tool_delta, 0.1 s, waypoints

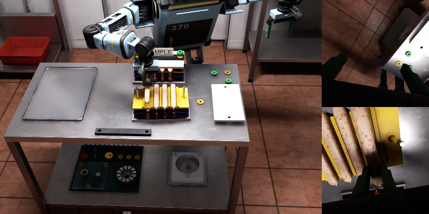R -96 1088 1318, -1 100 1, -100 -1 0, 23. L 533 937 1486, 0 100 -1, -96 0 -29, 110. Base. Camera 1228, -2 69 73, 100 3 0

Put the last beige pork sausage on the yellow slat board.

R500500509500500500498 L507510509500500500466 B500501500
